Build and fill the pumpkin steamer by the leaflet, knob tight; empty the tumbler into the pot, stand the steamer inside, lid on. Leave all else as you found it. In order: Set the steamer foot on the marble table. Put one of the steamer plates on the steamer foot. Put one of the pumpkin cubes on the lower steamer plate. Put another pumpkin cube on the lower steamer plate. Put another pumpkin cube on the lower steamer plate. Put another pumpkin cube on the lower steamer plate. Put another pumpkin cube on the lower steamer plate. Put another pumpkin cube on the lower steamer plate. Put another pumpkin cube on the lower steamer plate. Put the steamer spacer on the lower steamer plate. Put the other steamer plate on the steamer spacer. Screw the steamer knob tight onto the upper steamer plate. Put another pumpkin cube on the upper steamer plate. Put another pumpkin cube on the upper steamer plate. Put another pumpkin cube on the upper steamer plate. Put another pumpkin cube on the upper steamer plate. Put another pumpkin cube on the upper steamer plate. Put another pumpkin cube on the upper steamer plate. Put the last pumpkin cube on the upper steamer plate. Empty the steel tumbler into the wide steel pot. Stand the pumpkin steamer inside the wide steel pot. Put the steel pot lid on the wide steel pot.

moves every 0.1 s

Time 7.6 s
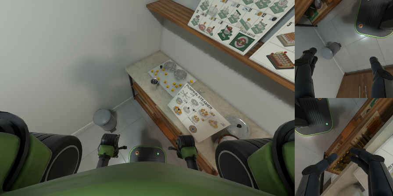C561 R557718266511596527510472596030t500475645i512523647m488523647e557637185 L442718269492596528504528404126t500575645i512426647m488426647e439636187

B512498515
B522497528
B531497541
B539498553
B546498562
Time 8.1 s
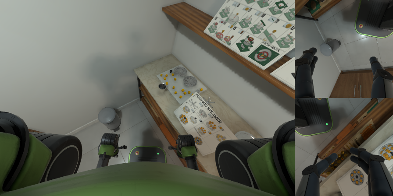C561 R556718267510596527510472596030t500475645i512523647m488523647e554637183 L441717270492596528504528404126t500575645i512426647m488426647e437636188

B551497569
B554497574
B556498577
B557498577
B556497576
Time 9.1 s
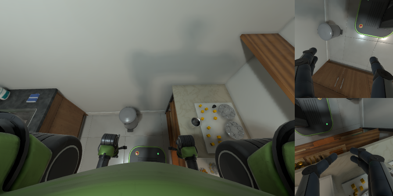C561 R556718265510596526510473596030t500475645i512523647m488523647e556637183 L441717268492596528504528404126t500575645i512426647m488426647e438636186

B517498524
B508499512
hold
hold
hold
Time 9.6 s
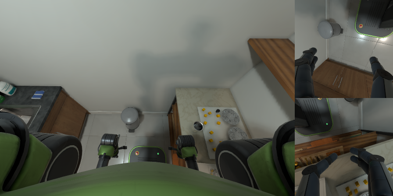C561 R556718266510596527510472596030t500475645i512523647m488523647e556637186 L441717269492596528504528404126t500575645i512426647m488426647e438636188

hold
hold
hold
R500496501e500496500 L500496501e500496500
R500488500e500489500 L500488500e500489500
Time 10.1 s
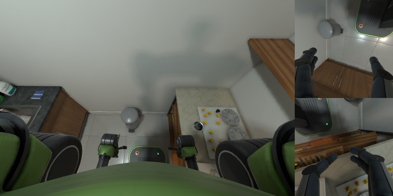C561 R556717266510596527510472596030t500475645i512523647m488523647e556637185 L441717268492596528504528404126t500575645i512426647m488426647e438636187

R500481500e500481500 L500481500e500481500
R500478500e500477500 L500478500e500477500
R500481500e500480500 L500481500e500480500
hold
hold
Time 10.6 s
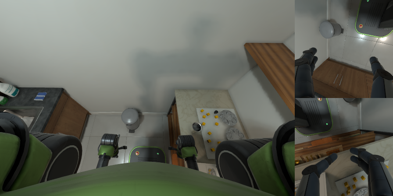C561 R556718266510596527510472596030t500475645i512523647m488523647e556637185 L441717269492596528504528404126t500575645i512426647m488426647e438636187

hold
hold
R500501508501500500500
R501503518503499501500
R503506533505498502500
R506507546508498502500
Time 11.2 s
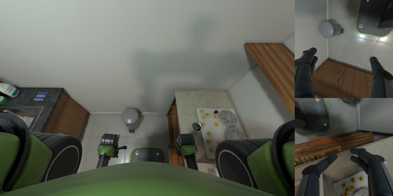C561 R557718271509595529509470595030t500475645i512523647m488523647e554639188 L441717269492596528504528404126t500575645i512426647m488426647e438636188

R511507560510497502500
R517506570512496502500
R524503575512495501500
R531500576512495500500
R538496574512495498500
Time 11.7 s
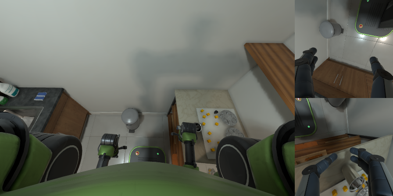C561 R562721295505590542506457590030t500475645i512523647m488523647e547648206 L441717268492596528504528404126t500575645i512426647m488426647e438636187

R545494570512494497500
R552492563511494495500
R559490557509494494500
R566490548507494493500
R572491539506494493500
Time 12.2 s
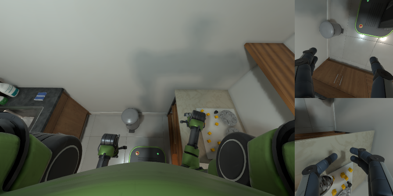C561 R585717324505582557494443582030t500475645i512523647m488523647e548655228 L441717268492596528504528404126t500575645i512426647m488426647e438636187

R577495525503494492500
R580499512501494492500
R580505496498493492500
R579510482495493493500
R574515468493492495500
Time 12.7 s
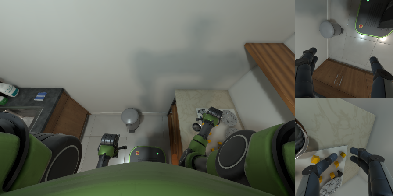C561 R617718329507581559481444580030t500475645i512523647m488523647e555656244 L441717268492596528504528404126t500575645i512426647m488426647e438636187

R568519457492493496500
R562521448492493498500
R557521441492494500500
R553518437493495501500
R551515434494497501500
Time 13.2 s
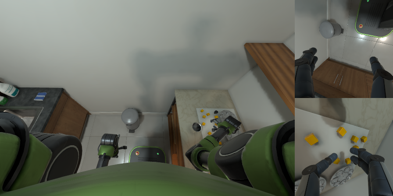C561 R643725308503586551471452583030t500475645i512523647m488523647e565655249 L441717268492596528504528404126t500575645i512426647m488426647e438636187

R548511432494498500500
R547507431494499500500
R544503429493499499500
R541501427492499499500
R538498426491498499500
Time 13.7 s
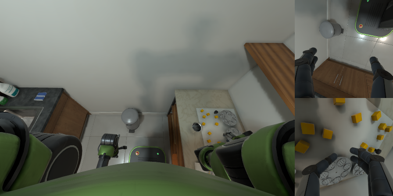C561 R661728283501589545469458585030t500475645i512523647m488523647e575653248 L441717268492596528504528404126t500575645i512426647m488426647e438636187

R536496425490498499500
R533495424488498499500
R530493423487498499500
R526492422486497499500
R522491421485497500500
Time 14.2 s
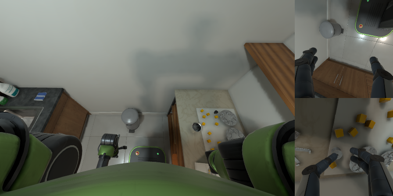C561 R676727252501595531466471589030t500475645i512523647m488523647e586650244 L441717268492596528504528404126t500575645i512426647m488426647e438636187

R518492422485498500500
R515493425485498501500
R511497434486498502500
R508501445488498502500
R504505463
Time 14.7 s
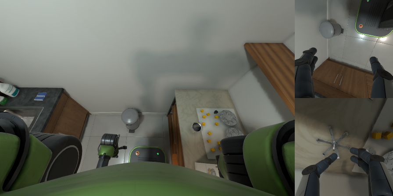C561 R683725219498599511463489592030t500475645i512523647m488523647e594646238 L441717269492596528504528404126t500575645i512426647m488426647e438636187

R501509479495499500500
R500507491
R499504497
hold
hold
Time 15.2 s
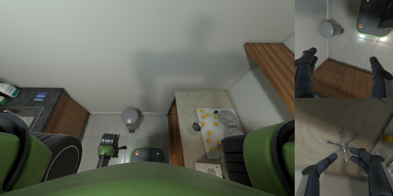C561 R684728213498600507462493592030t500475645i512523647m488523647e596645237 L441717268492596528504528404126t500575645i512426647m488426647e438636187

hold
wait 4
R499505501
R499513502
R500524503
R501531503500500501500
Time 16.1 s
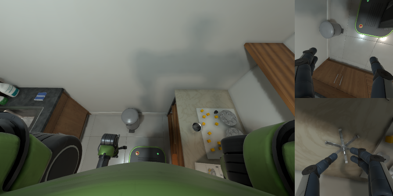C561 R684731214498600507462493592030t500475645i512523647m488523647e598645237 L441717268492596528504528404126t500575645i512426647m488426647e438636187

R502534503
R501532502
R499524501
R498516500
R498508500
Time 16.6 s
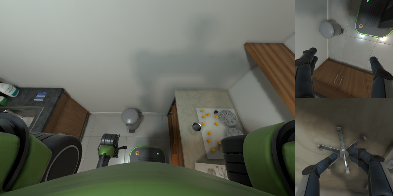C561 R684743214496600507462492592030t500475645i512523647m488523647e608638236 L441717268492596528504528404126t500575645i512426647m488426647e438636187

hold
hold
hold
Rt500499501
hold
Rt500504501i500495500m500495500
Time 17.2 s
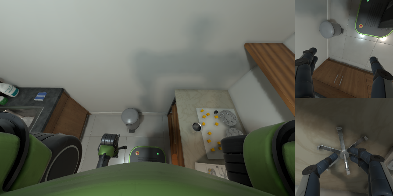C561 R685744214497600507462493592030t500476645i512523647m488523647e610637235 L441717268492596528504528404126t500575645i512426647m488426647e438636187

hold
Rt500505500i500495500m500495500
Rt500506500i500495500m500495500
Rt500506500i500499500m500495500
Rt500505500m500495500
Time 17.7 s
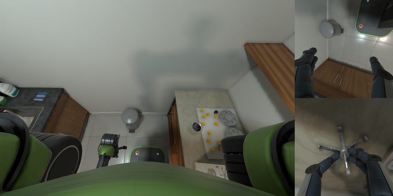C561 R685744214497600506462493592019t500481646i512518647m488517647e610637236 L441717269492596528504528404126t500575645i512426647m488426647e438636187

Rt500506500i500501500m500495500
Rt500501500m500495500
Rt500506497i500494498m500496498
Rt500512495i500490497m500491497
Rt500518492i500487496m500488495
Rt500517493
hold
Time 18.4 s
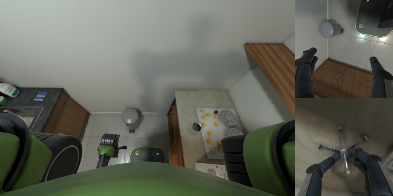C561 R685744214497600507462493592014t500483645i512517646m488514646e610637235 L441717268492596528504528404126t500575645i512426647m488426647e438636187

Rt500516493
R498497501
R498490501
R498479504500499500500
R498467510500497499500
R495465523500492499500
